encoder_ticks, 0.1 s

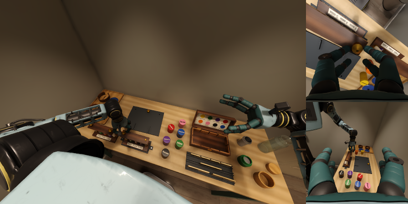R joints 33 38 -23 89 128 -89 8, 446 -112 410, -26 96 -12, 95 28 15, 112, tips 19 -66 131, 19 66 131, -19 66 131, -19 -66 131. L joints -34 61 2 129 50 -82 -15, 280 333 129, -2 -1 -100, -67 74 1, 29, tips 19 22 131, 19 -23 131, -19 -22 131, -19 22 131. Torso joints 913. Base. Camera 120 37 748, 56 30 -78, 47 -88 0
2422,2481,1788,3062,3510,1032,2144,112,19,-66,131,19,66,131,-19,66,131,-19,-66,131,1664,2738,2076,3515,2616,1115,1875,29,19,22,131,19,-23,131,-19,-22,131,-19,22,131,913,0,0,2048

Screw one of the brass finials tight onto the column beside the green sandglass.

2422,2481,1788,3061,3510,1032,2143,112,19,-66,131,19,66,131,-19,66,131,-19,-66,131,1624,2598,2158,3529,2555,1041,2239,29,19,23,131,19,-22,131,-19,-22,131,-19,21,131,913,0,0,2048
